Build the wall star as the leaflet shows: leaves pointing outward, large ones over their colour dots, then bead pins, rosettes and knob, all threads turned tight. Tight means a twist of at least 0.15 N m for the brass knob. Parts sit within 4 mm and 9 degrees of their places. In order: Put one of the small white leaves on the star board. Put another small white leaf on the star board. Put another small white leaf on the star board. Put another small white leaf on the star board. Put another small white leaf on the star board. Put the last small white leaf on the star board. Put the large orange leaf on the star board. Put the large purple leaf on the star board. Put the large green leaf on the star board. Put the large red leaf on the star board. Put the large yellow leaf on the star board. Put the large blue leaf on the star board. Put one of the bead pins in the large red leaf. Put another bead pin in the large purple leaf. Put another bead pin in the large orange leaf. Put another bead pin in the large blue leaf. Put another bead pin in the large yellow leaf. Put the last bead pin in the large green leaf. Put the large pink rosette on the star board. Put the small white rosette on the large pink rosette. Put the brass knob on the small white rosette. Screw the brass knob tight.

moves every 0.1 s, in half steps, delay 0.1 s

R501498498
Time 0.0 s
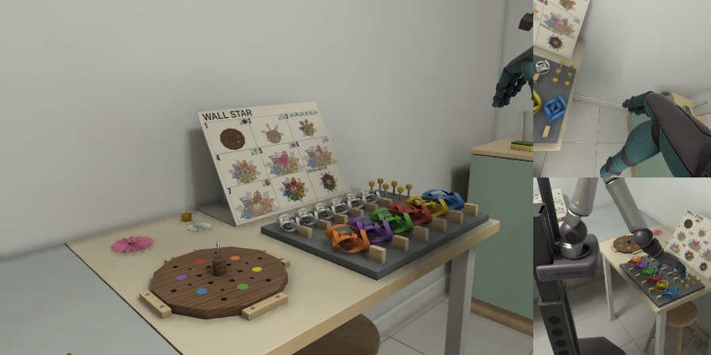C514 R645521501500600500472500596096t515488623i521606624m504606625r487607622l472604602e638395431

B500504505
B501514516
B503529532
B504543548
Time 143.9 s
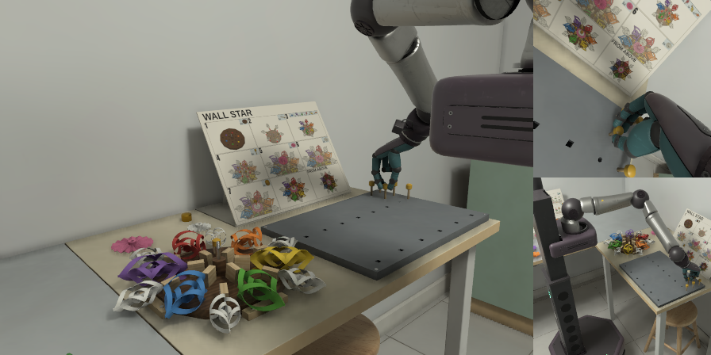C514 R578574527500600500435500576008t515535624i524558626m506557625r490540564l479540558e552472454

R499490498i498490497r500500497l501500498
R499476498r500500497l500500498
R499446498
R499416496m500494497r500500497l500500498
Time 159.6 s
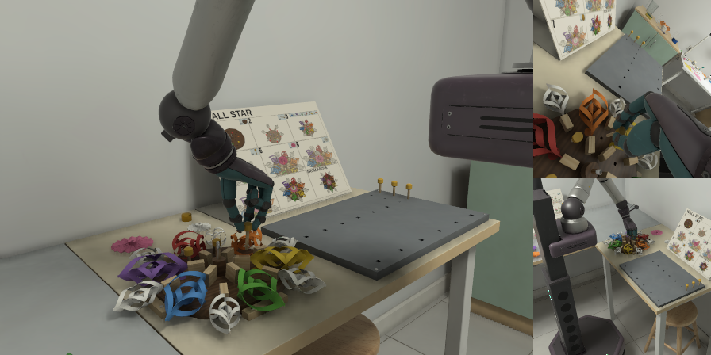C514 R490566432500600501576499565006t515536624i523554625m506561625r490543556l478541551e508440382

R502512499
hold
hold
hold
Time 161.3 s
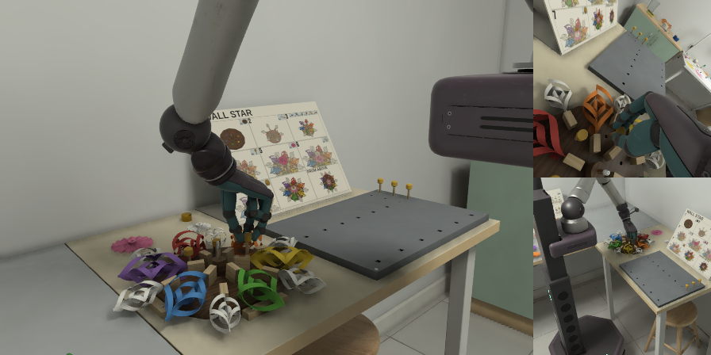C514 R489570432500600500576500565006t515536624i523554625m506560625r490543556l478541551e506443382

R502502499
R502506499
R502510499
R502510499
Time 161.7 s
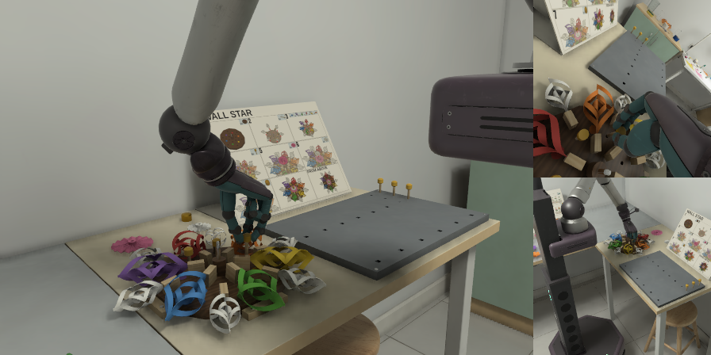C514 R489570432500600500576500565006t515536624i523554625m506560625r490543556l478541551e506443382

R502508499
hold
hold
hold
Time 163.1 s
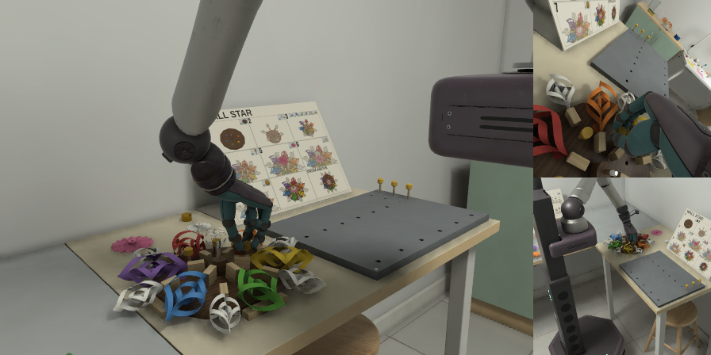C514 R489574432500600500576500565007t515535624i524554625m506561625r490543556l478541551e505447383

R504496499t500495500i500505500m500505500
R504488499t500492500i500512500m500508500r500498504l500500503
R504476501t500494500i500510501m500504500r500499503l500499503
R507452504500498500500t500497500m501500500r500498507l501498506
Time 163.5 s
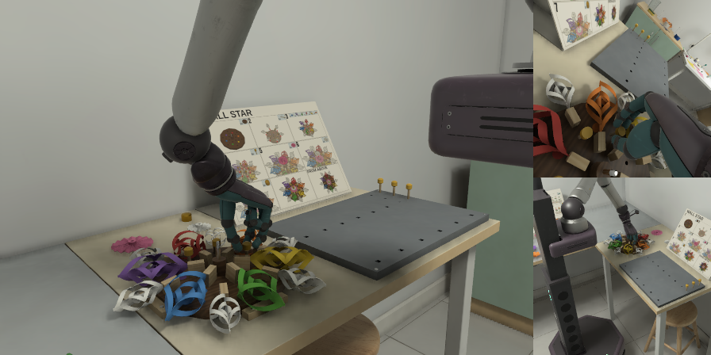C514 R489573432500600500576500565021t515529624i524562625m506568625r490542558l478541553e505446382

R516432512500494500500m500498500r500499504
R539432534500484500500l500500503
R565448558500472500500r500500502l500500502
R593470581500462500500e528450523
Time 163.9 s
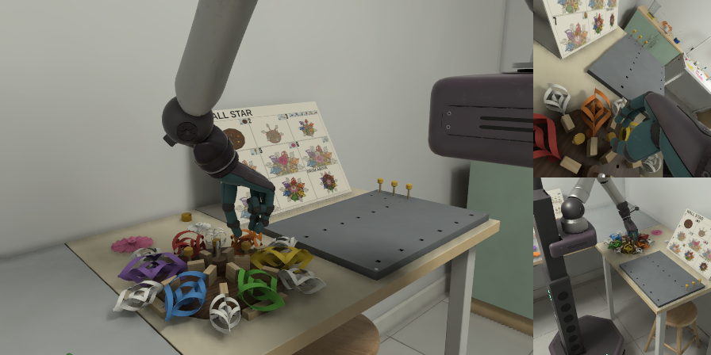C514 R491566433500600500574500567024t515527624i524566626m506567625r490540562l479540557e508439382

R610484596500454500500r500500502e521466527
R621494604500450500500r500500502l500500501
R626496608500448500500
R626498608500446500500
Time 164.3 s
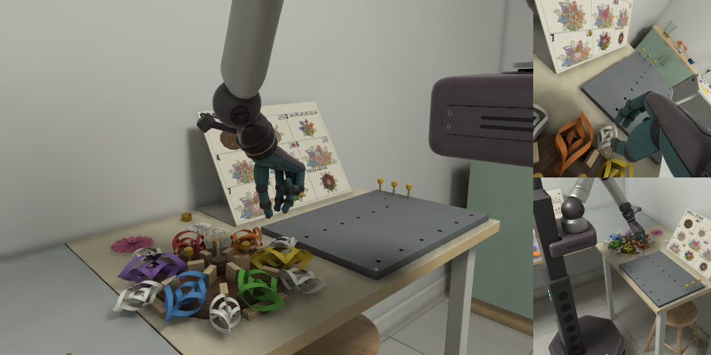C514 R506562447500600500558500582024t515527624i524566626m506566625r490540565l478539559e512433386

R629498610500446500500
R629500610500446500500
R628498608500446500500
R628496608500446500500e452658523
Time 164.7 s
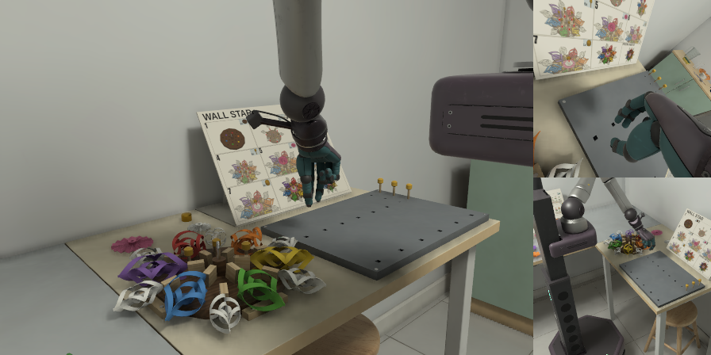C514 R527563467500600500529500596024t515527624i524566626m506566625r490540566l478540559e507443388

R627494610502446499500e472664561
R628494612502444499500e494650598
R626496613502444501500e524632635
R626496613502444501500e549606657
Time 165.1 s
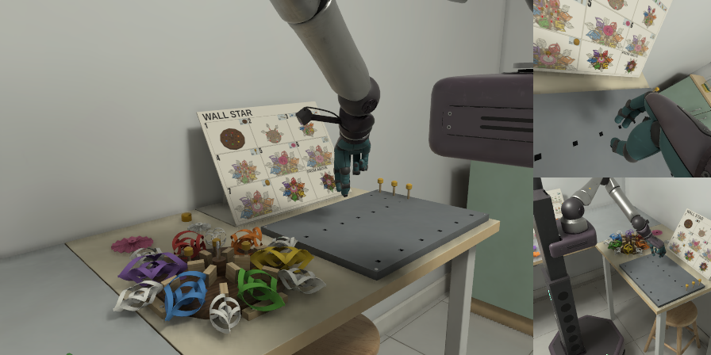C514 R544562481501600499504501600024t515527624i524566626m506566625r490540566l478540559e504461395

R628498612502446501500e576586669
R629498612502446501500e597574669
R629500612501446502500e617560667
R629500612501446502500e638552661
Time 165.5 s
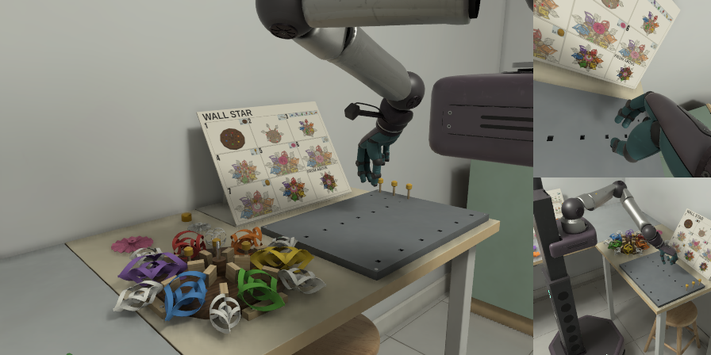C514 R563562499501600500475500597024t515527624i524566626m506566625r490540566l478540559e513476420

R629502610501446502500e651544647
R623508603501450502500e654542625
R609516593502454501500e649540601
R583520567500466500500
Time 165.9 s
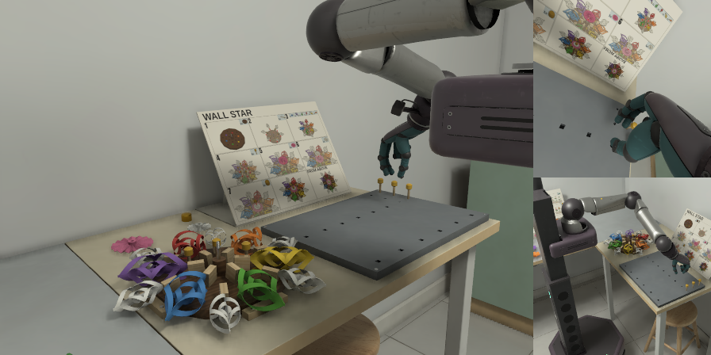C514 R584563518500600499446501584024t515527624i524566626m506566625r490540566l478540559e540485447

R555516544502476499500
R529510521
hold
hold
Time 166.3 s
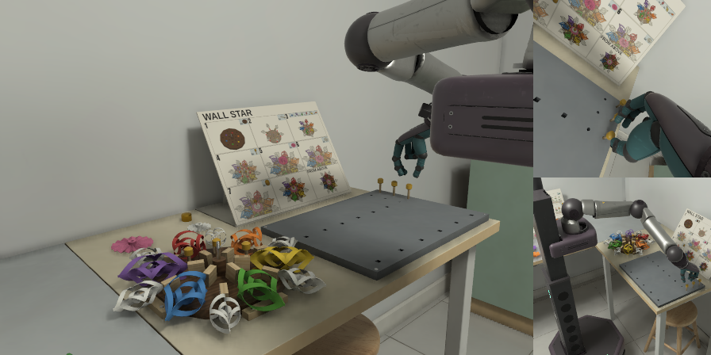C514 R593565525500600500435501576024t515527624i524566626m506566625r490540566l478540559e550487452

hold
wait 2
R499498498
R497498497
hold
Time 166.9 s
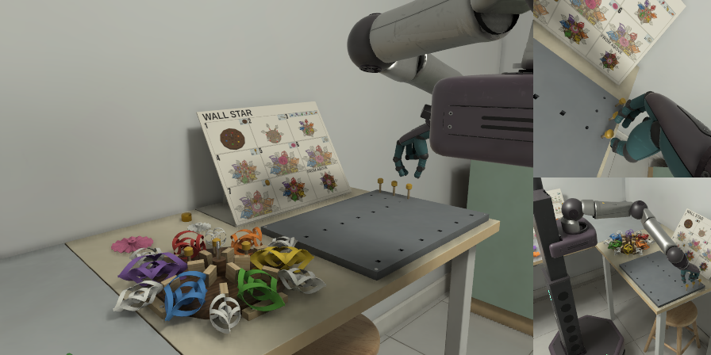C514 R593565525500600500435500576024t515527624i524566626m506566625r490540566l478540559e550488452

hold
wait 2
R501502498
R501506498
R501518498
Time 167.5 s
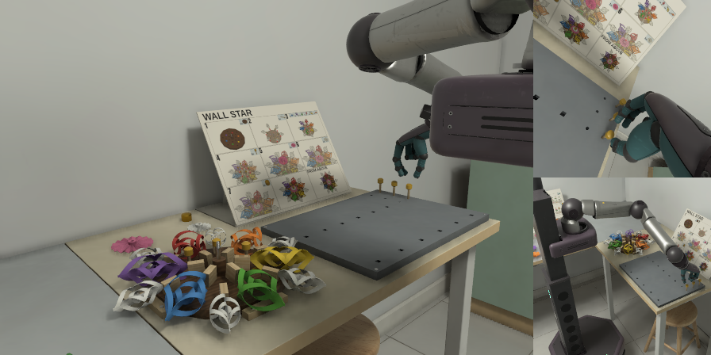C514 R593566525500600500435500576024t515527624i524566626m506566625r490540566l478540559e550487452

R499528498t500505500i500494500m500496500
R499538498
R499540498i500494500m500495500
R501534498t500504500i500494500m500495500
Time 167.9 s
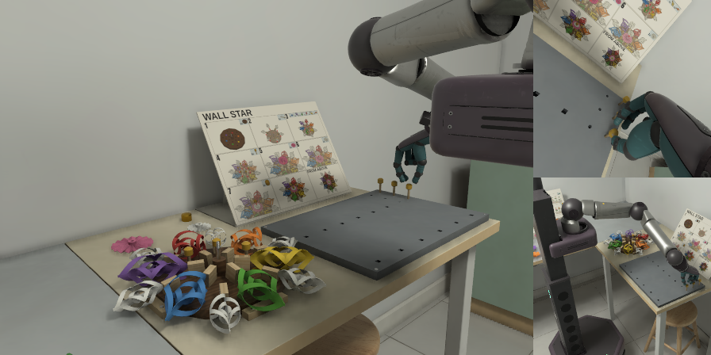C514 R593570525500600500435500576016t515531624i524561626m506563625r490540566l478540559e551489452

R501524498t500504500i500494500m500495500
Rt500504500i500494500m500495500
Rt500501500i499498500m500499500
Rt500506498i499497499m500498499
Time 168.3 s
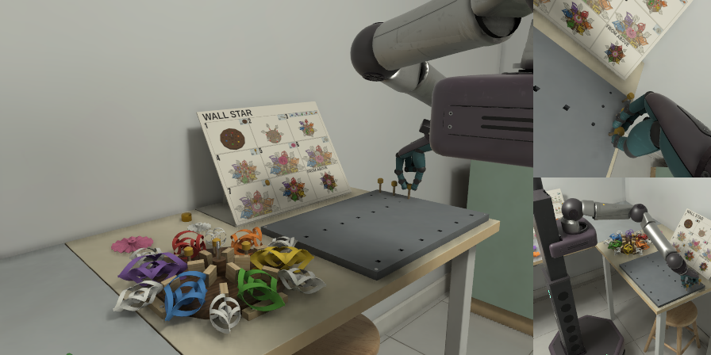C514 R593574525500600500435500576009t515533625i524555626m506559626r490540566l478540559e552491452

Rt501512496i499496498m500495497r500500497l501500498
Rt501513496i499495498
R499496498t501509497i499496498r500500497l501500497
R499488498r500500497
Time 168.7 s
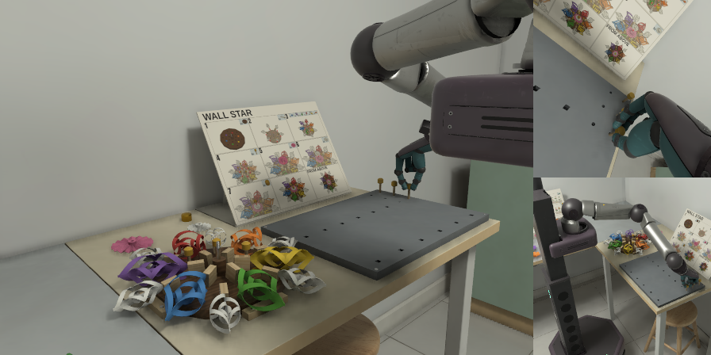C514 R593574525500600500435500576007t515535624i524555626m506559625r490540563l479540558e552492452

R499474498l500500498e493494498
R499444498r500500497l500500498e487478498
R496414495e478462496
R485398484500494500500t500508498i499497499r500501497l500501498
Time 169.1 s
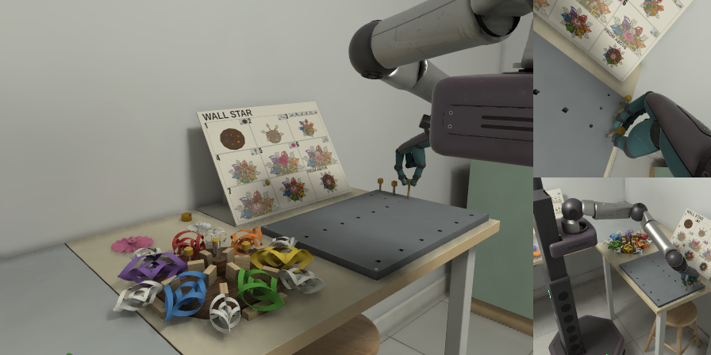C514 R593568525500600500435500576007t516535624i524555625m506559625r491540560l479540555e550489452

R467400466500488500500
R436424440500476500500l500501498
R410452416500468500500t500510497i499496499r499501498l500501498e417472452
R388476398498460501500t500511496i499495498m500493497e406486438
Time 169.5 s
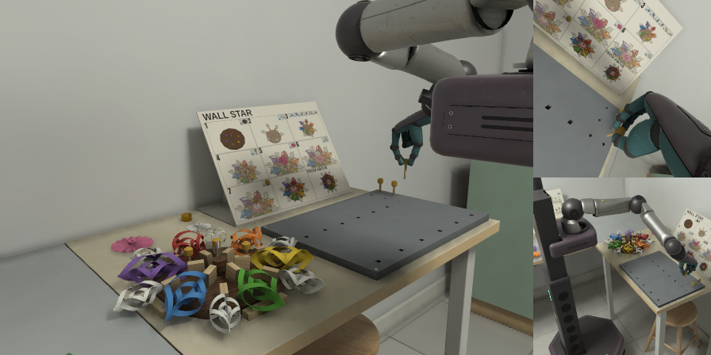C514 R587556520500600501430500571007t515535624i524555625m506559625r491541558l479541553e545482450

R379490388498456501500t500513496r499501499e406496430
R373496383498454501500r500502499e403496419
R373498382498454501500e407496413
R373500382498454501500e409498404
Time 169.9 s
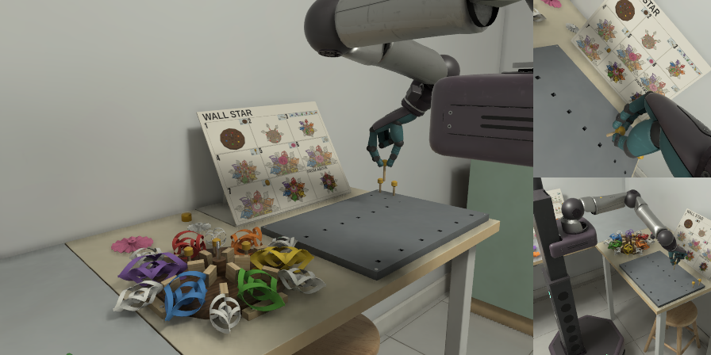C514 R569554504501600501416500554007t515535624i524555625m506559625r490543556l478542551e530481440

R373500382498452501500e416500400
R373500382498452501500e420498392
R373500382498452501500e427498388
R373500382499454502500e431492381
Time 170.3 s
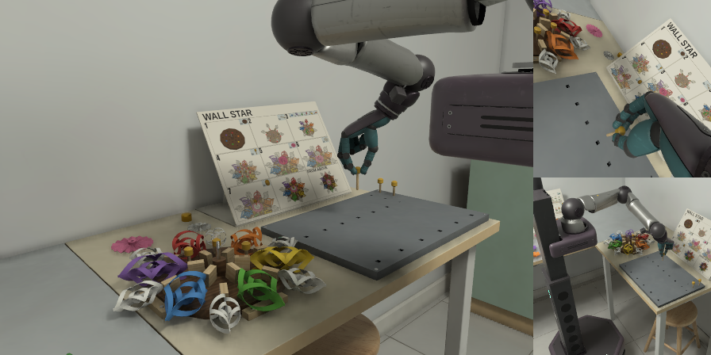C514 R549554486501600500405501531007t515535624i524555625m506559625r490543556l478542551e516480425

R373500382499454502500e437494375
R373500383500454500500
R373500383500454500500
R373500383498454501500e463490369
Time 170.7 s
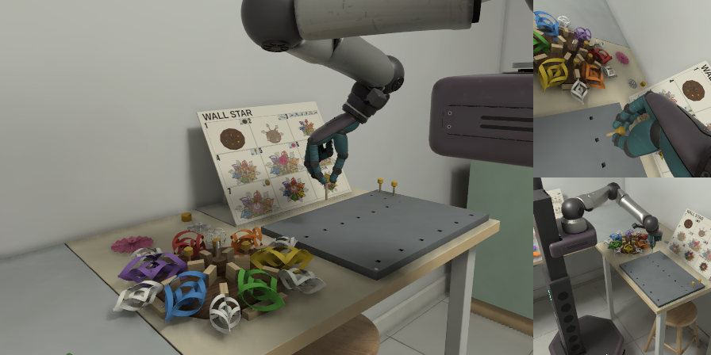C514 R529554468500600500400500507007t515535624i524555625m506559625r490543556l478542551e506479406

R375500383498454501500m499492496e472488371
R375498383498454501500e481492372
R375498383498454501500e487486372
R375498383501454502500e495488380
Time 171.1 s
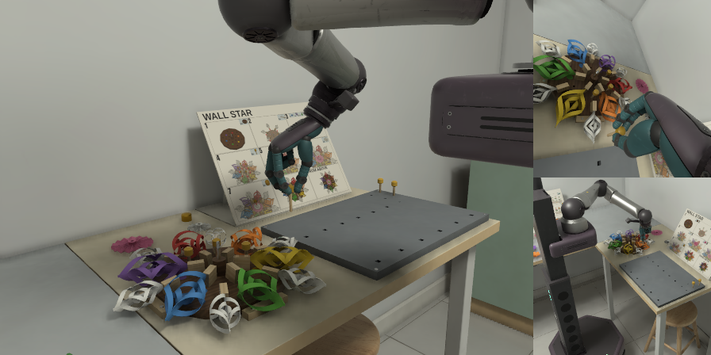C514 R506554448501600500402501479006t515536624i524554625m505559625r490543556l478542551e500477380

R376500385501454502500e500488389
R376498385501454502500e506490394
R376498385498454501500e510494401
R376500385498454501500
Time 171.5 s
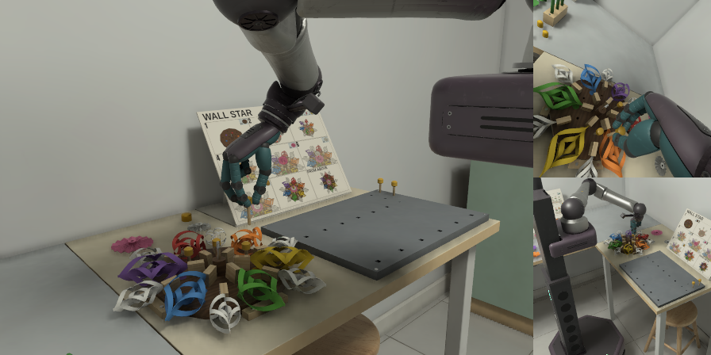C514 R487554430500600500410500456006t515536624i524554625m505559625r490543556l478542551e500475363

R381506389500456500500
R399524407500464500500
R424546427501472502500
R455570455e503544491
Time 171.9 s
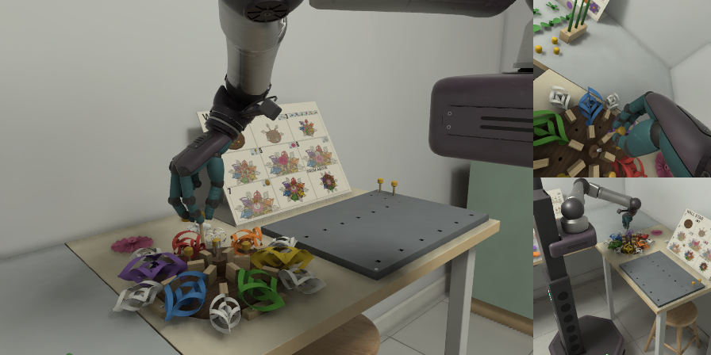C514 R471556416501600500420501439006t515536624i524554625m505559625r490543556l478542551e502475355

R478582475499490502500e501552504
R493572490e500546508
R499552496e500532508
R502528499
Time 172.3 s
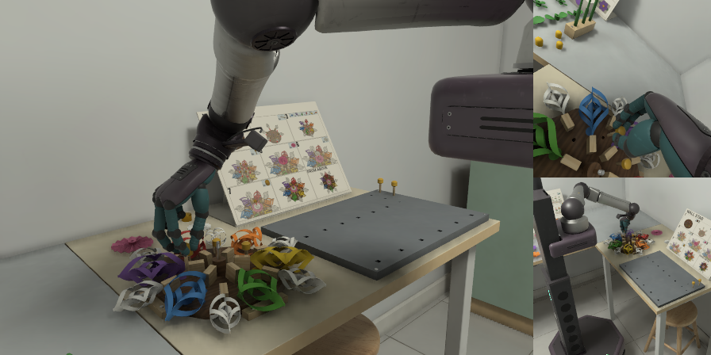C514 R466567412500600500424500435006t515536624i524554625m505559625r490543556l478542551e502481354

hold
hold
hold
hold
hold
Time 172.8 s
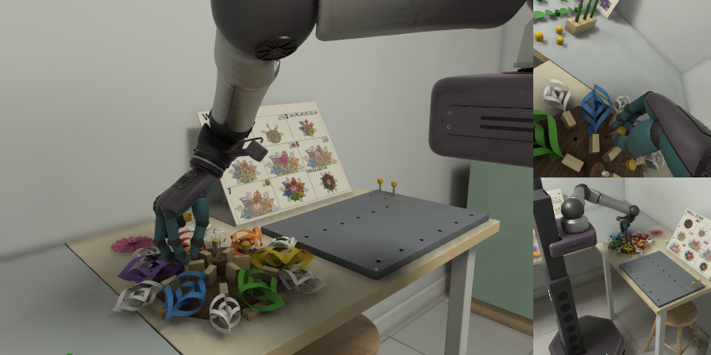C514 R467570412500600500424500435006t515536624i524554625m505559625r490543556l478542551e502483355

hold
R504498501
hold
Rt499512496i499497499
hold
R502498501
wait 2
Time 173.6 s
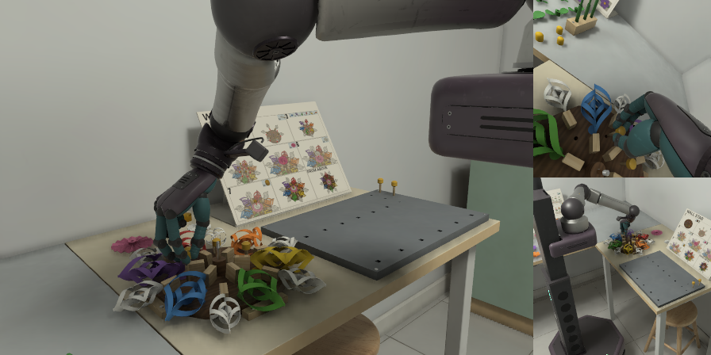C514 R467570412500600500424500435006t515536624i524555625m505559625r490543556l478542551e502483355

R504498501
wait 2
R506498498
R504500499
R504502499
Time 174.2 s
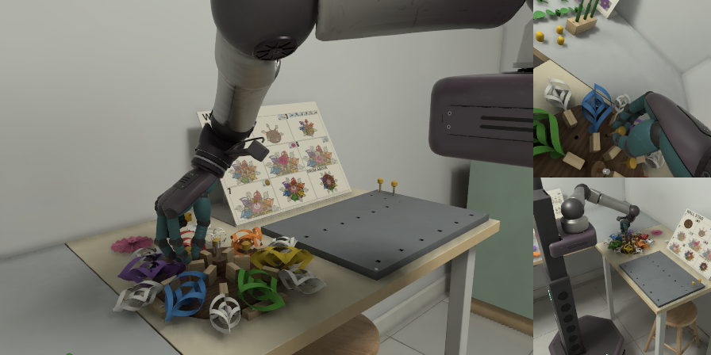C514 R467570412500600500424500435006t515536624i524555625m505559625r490543556l478542551e502483355

R502508499
R504510499
R504510499
R504508501
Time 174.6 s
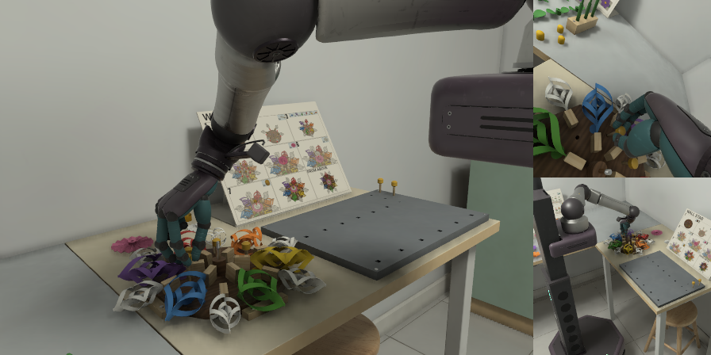C514 R467571412500600500424500435006t515536624i524555625m505559625r490543556l478542551e502484355

R502504501
hold
hold
hold
R502500499
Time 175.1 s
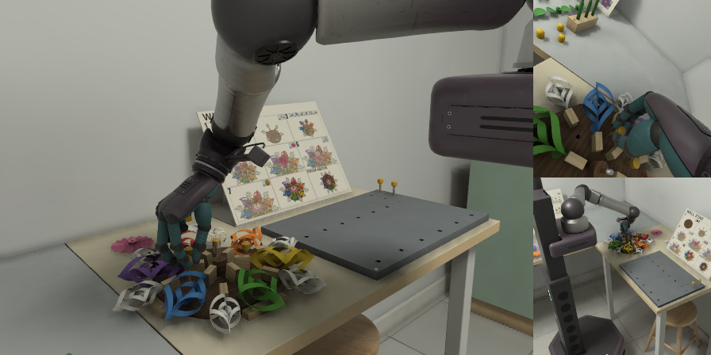C514 R467572412500600500424500435006t515536624i524555625m505559625r490543556l478542551e502484356

R502502499
R502508499
R504510499
R504510499
R502508499t500509497i499498499m500493497
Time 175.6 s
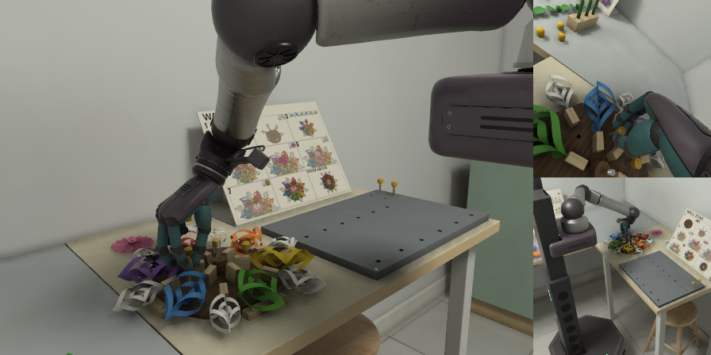C514 R467574412500600500424500435006t515536624i524555625m505559625r490543556l478542551e502485356

Rt500503499i500499500m500498499
R502500501t500499500i500501500m500501500
Rt500497500i500503500m500503500
R502496499t500495500i500505500m500505500
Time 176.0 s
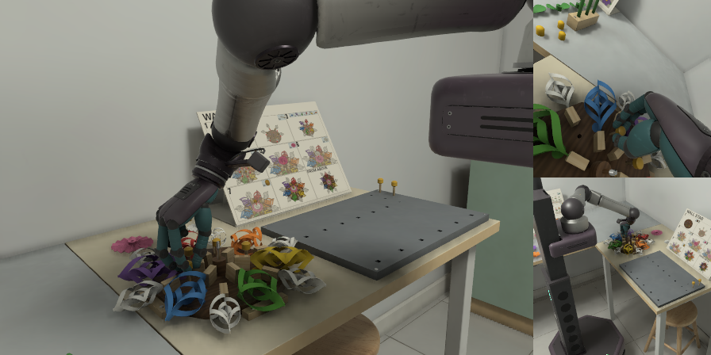C514 R467574412500600500424500435009t515534624i524556625m505561625r490543556l478542551e502485356

R502488499t500492500i501511500m500508500r500498504l500499502
R504474499t500495500i500509500m501504500r500499503l501498506
R507450504500502500500r500498507e500476487
R517430514500506500500r500499504l500499502e499466490
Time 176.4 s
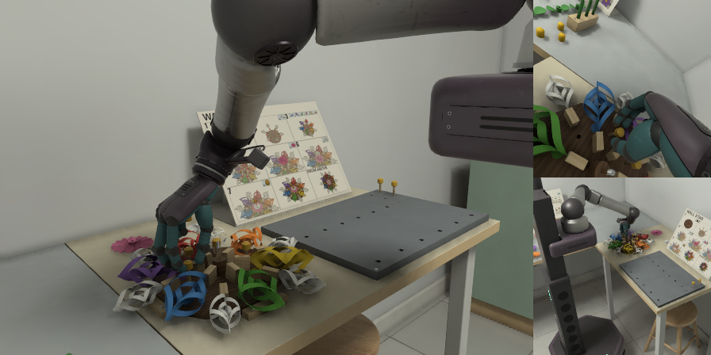C514 R467572412500600500424500435024t515528624i524566625m506567625r490542559l479540555e502485356

R539432539500514500500r500500504l500500502e496468507
R565448564500524500500r500500502e493474525
R590470590500534500500r500500502e490490551
R607486608500540500500r500500502l500500502e489502568
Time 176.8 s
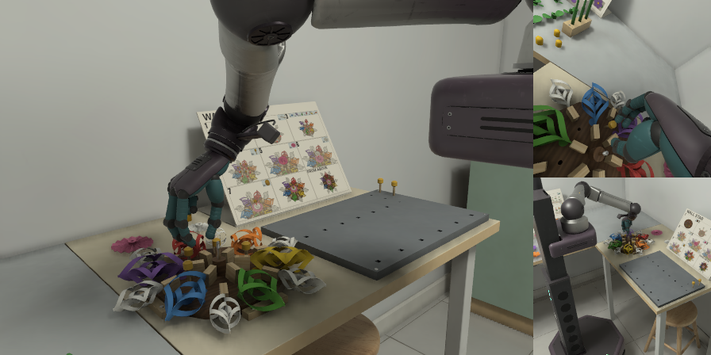C514 R473563418500600500419500441024t515527624i524567625m506567625r490541564l478539558e502480356

R617494617500544500500r500500502e490508584
R622498620500544500500r500499501e492508598
R622498622500544500500r500499501l501500500e496512606
R622498622500544500500e502514610
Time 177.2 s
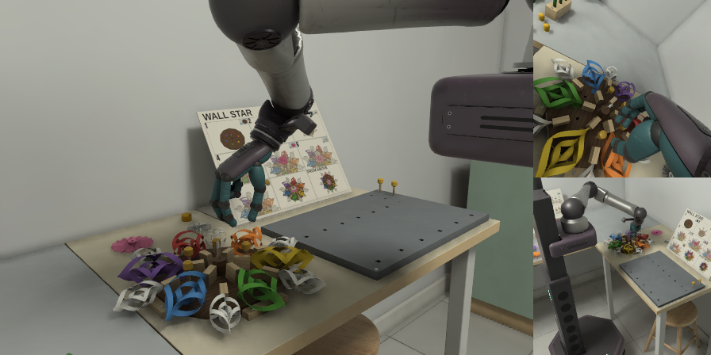C514 R490562436500600500408500461024t515527624i524567625m506567625r490541566l478539560e500480368

R622498622500546500500e507514615
R624498622500546500500e516514623
R624500622500546500500e520508623
R622498622500546500500e529510625
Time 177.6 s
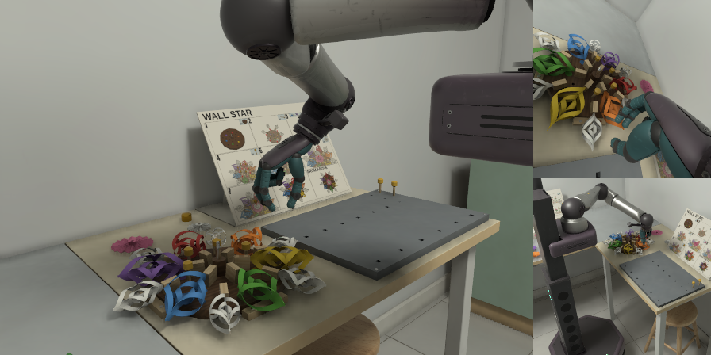C514 R509562455500600500401499484024t515527624i524567625m506567625r490540566l479539559e501482386

R622500620500546500500e537512625
R622498622502546499500e545510622
R622500622501546498500e553508622
R622498622502544499500e558506616
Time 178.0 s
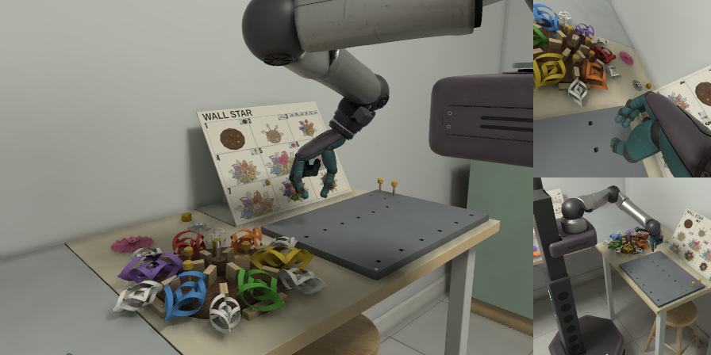C514 R529562476500600500401500512024t515527624i524567625m506567625r490540566l479539559e508484410

R622498622500546500500e565506614
R624498620500546500500e573506610
R624498622500546500500e577508602
R624500620502546499500
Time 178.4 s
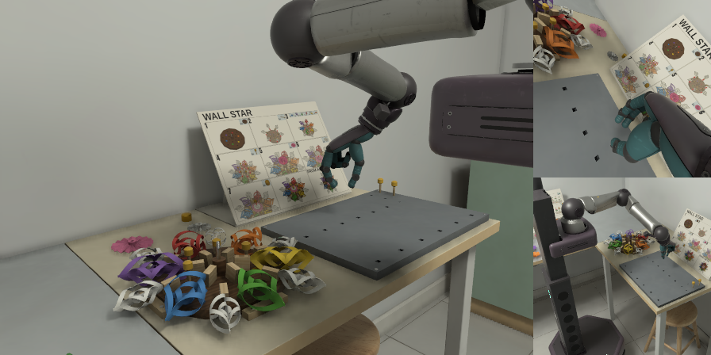C514 R548562495500600499406500535024t515527624i524567625m506567625r490540566l479539559e519485428

R622500622502546499500
R622500620502546499500
R620498621502544499500e595504580
R620498621502544499500e597508571
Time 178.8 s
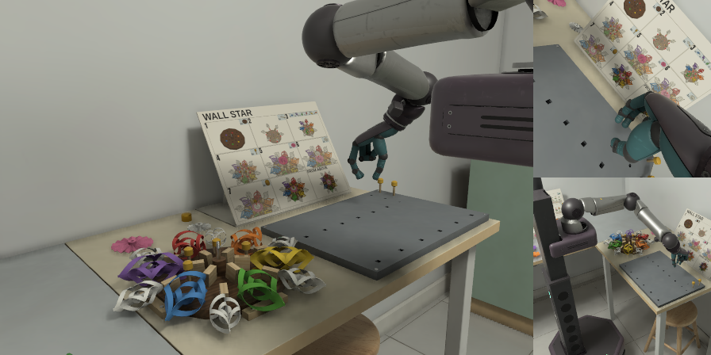C514 R566562514500600499418500557024t515527624i524567625m506567625r490540566l479539559e533485442

R614506614502542499500e599516564
R604516603502540499500e593518553
R577518577502530499500
R551516552502520499500
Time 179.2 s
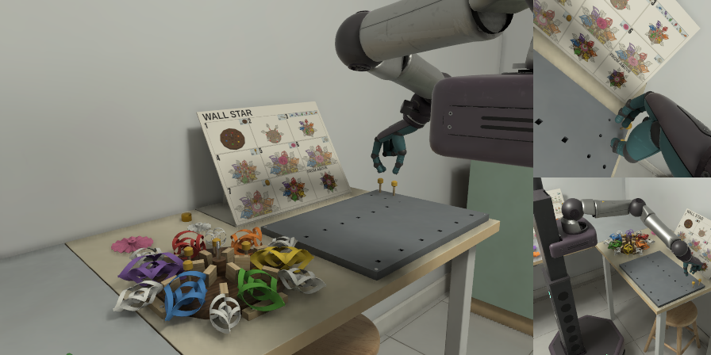C514 R581564529500600499430501571024t515527624i524567625m506567625r490540566l479539559e544487449

R526510525
hold
R502500501502502499500
hold
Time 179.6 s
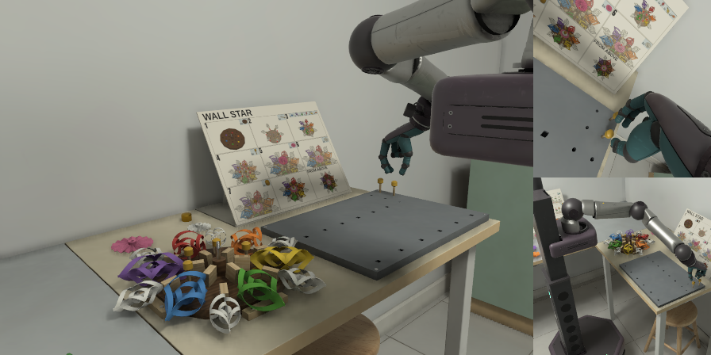C514 R586565534500600499435500576024t515527624i524567625m506567625r490540566l479539559e551488453

hold
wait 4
R499498496
hold
hold
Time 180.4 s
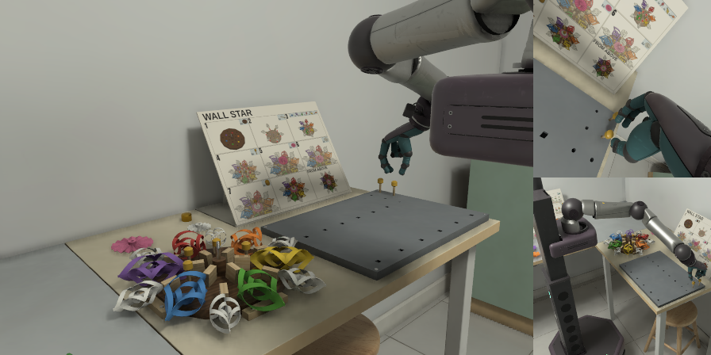C514 R586565534500600500435500576024t515527624i524567625m506567625r490540566l479539559e551488453

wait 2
R499502498
R499506498
R499518498
R501528498
